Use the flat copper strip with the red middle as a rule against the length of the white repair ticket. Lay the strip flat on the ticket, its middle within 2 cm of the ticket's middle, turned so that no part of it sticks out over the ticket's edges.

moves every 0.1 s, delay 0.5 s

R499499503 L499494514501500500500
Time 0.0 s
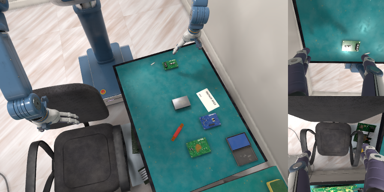C568 R410683298500600500596500528126t500425646i512574647m488574647e390577367 L561698407500600500404500472126t500575645i512426647m488426647e556608486

R500499501 L499495514
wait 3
R499498504
hold
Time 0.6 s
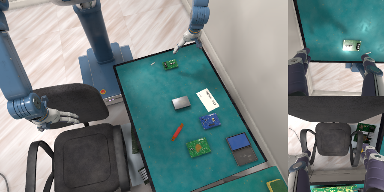C568 R410683297500600500596500528126t500425646i512574647m488574647e390577367 L561698407500600502404501472126t500575645i512426647m488426647e557600481

hold
R499499502
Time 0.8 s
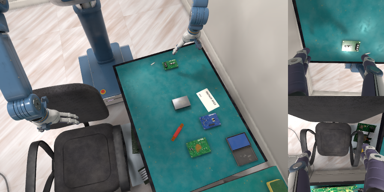C568 R410683297500600500596500528126t500425646i512574647m488574647e390577367 L561698406500600501404501472126t500575645i512426647m488426647e557600481

Lt500499500i500501500m500501500
R500497503 L500489509498502500500t500488500i500512500m500512500
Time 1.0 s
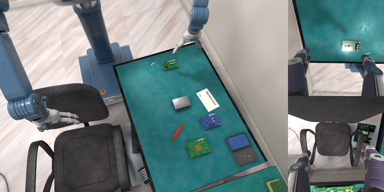C568 R410682298500600500596500528126t500425646i512574647m488574647e390577367 L561698407500600501404500472126t500575645i512426647m488426647e557599481

R499495503 L500481500494504500500
R499491503 L499476490491506500500t500489500i500511500m500511500
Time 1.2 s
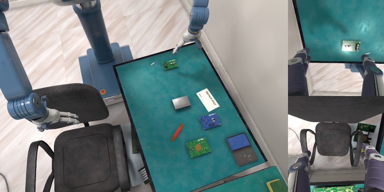C568 R410683297500600500596500528126t500425646i512574647m488574647e390577367 L561698406500600501404500472126t500575645i512426647m488426647e557599481

R499487503 L497474482488508499500t500492499i500510499m500510499
R499483502 L496464480484510496500t500494500i500511500m500511500
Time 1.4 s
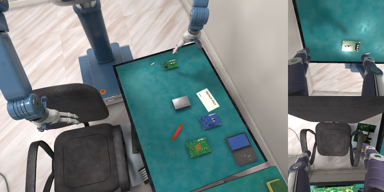C568 R410683297500600500596500528126t500425646i512574647m488574647e390577367 L561698406500600501404500472126t500575645i512426647m488426647e557599481

R499478503 L499474481485507497500t500494500i500511500m500511500
R499473504 L496474486484508497500t500494500i500512500m500512500
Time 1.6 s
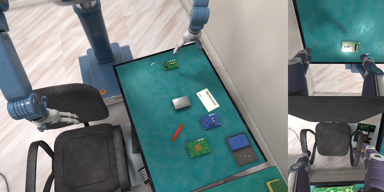C568 R410682297500600500596500528126t500425646i512574647m488574647e390577367 L561696403500600497403500475114t500566646i512435647m488435647e557600482

R500470502 L498481483485507497500t500493500i500512496m500512496
R499467503 L500473483484509495500t500492500i500512492m500512492
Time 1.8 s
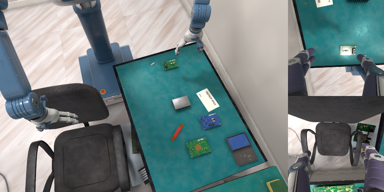C568 R410679297500600500596500528126t500425646i512574647m488574647e390575367 L561691396501599489402499480104t500562646i512440647m488440647e556596480

R499464502 L499479486484507497500t500492500i500513485m500513485
R499463503 L497482486484506498500t500491497i500512487m500512487
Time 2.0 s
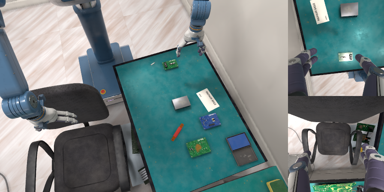C568 R410673297500600500596500528126t500425646i512574647m488574647e389573368 L561684387504597475401500488091t500557646i512449647m488449647e556597482

R500461504 L497482483484507496500t500491494i500511491m500511491
R499458503 L494480477484508495500t500491491i500509497m500509497
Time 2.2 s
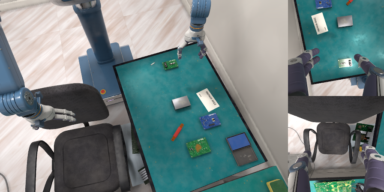C568 R410669297500600500596500528126t500425646i512574647m488574647e389569370 L560681382504594466400501492083t500554646i512454646m488454646e556596482

R498459502 L492480472485508495500t500489487i500504499m500504499
R498459502 L489481466487509495500t500489489i500504500m500504500
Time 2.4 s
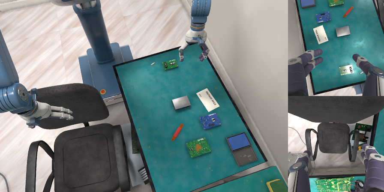C568 R410661297500600500596500528126t500425646i512574647m488574647e388565372 L560676374504589454400504498069t500549646i512463639m488463639e556597482

R499462504 L490482462489510494500t500491493i500502500m500502500
R499462505 L491481457490510493500t500493497
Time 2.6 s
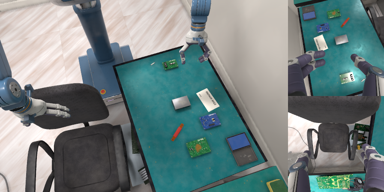C568 R410653298500600500596500528126t500425646i512574647m488574647e388562374 L560672368504583444400507502056t500544643i512470631m488470631e556592480

R498467506 L489482458492510494500t500498501
R498469507502500501500 L488483456495511495500t500502503i500504499m500504499
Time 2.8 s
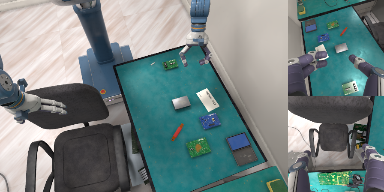C568 R410643297500600500596500528126t500425646i512574647m488574647e387558377 L559668359504576435401512507046t500537637i512474631m488474631e554582472

R497472508 L488484454498512496500t500498500i500499500m500499500
R497478509 L487484453502513496500i500499500m500499500
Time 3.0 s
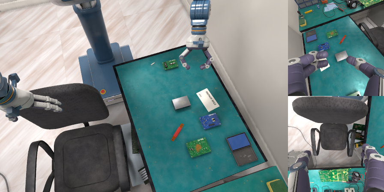C568 R410632297500600499596500528126t500425646i512574647m488574647e386556379 L558662347502569427403519515037t500530630i512476631m488476631e549572460

R497483510503500500500 L487485453505513497500t500496498
R497488511504500501500 L487487456506512499500
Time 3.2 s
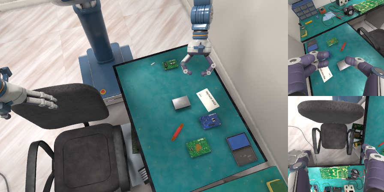C568 R410624297500600499596500528126t500425646i512574647m488574647e386554380 L556658337499565424405524522034t500528630i512476631m488476631e543567449

R497493511 L488489458508512500500
R498499511 L487494467509511501500
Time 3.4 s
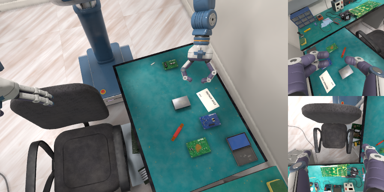C568 R410619297500600499596500528126t500425646i512574647m488574647e386554380 L554656329495564424408526528034t500529632i512478630m488478630e536564437

R497502512 L485503480509508502500
R497505512 L487506492507506502500
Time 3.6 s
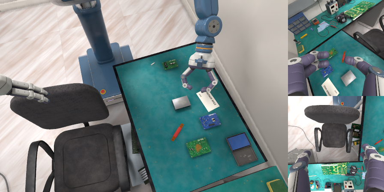C568 R410613297500600499596500528126t500425646i512574647m488574647e386553381 L551652318489567427412527538033t500526630i512476630m488476630e529564426

L491504502
hold
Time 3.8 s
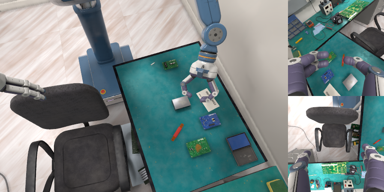C568 R410609297500600500596500528126t500425646i512574647m488574647e386554380 L548650308482572433416524548032t500525630i512476630m488476630e524570416

hold
hold
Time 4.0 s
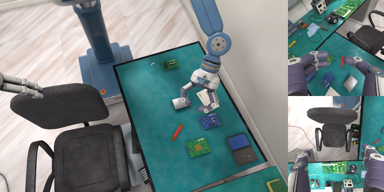C568 R410608297500600500596500528126t500425646i512574647m488574647e386554380 L545651302477576440419519556032t500525630i512476630m488476630e520577409

hold
hold
